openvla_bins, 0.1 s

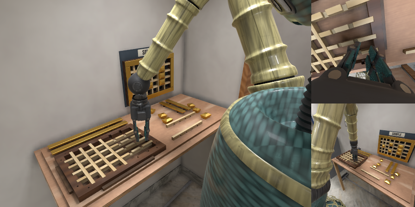R -61 136 809, 1 92 39, 99 -8 15, 26. Camera 533, -3 -91 -41

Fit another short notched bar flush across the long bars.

148 123 138 128 150 136 60
